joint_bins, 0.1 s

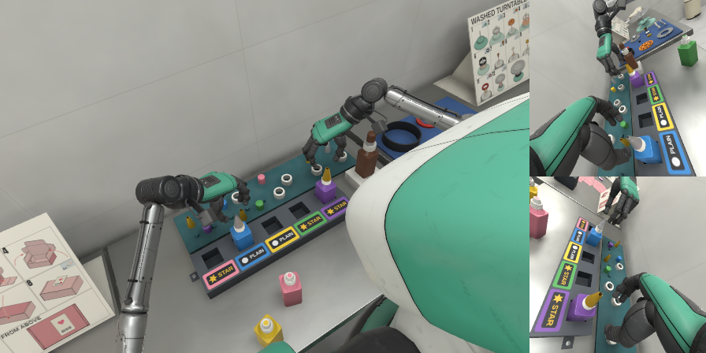R joints 45 49 -36 94 85 -72 -41, 517 -203 149, 2 3 -100, 40 91 4, 45, tips 15 16 124, 24 77 125, 6 77 125, -10 40 63, -21 39 58. L joints 44 37 -35 101 78 -75 -31, 488 85 177, 0 -13 -99, -32 94 -13, 45, tips 15 -17 124, 23 -77 125, 6 -77 125, -10 -40 62, -21 -39 56. Torso joints 285. Base. Camera 45 194 776, 61 -27 -74, -50 -86 -10

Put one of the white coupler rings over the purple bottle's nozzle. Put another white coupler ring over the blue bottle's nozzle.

134 117 125 103 126 128 112 121 128 128 128 128 128 128 128 128 128 128 128 128 128 128 128 132 121 122 122 104 134 157 122 128 128 128 128 128 128 128 128 128 128 128 128 128 128 128 128 128 128 128
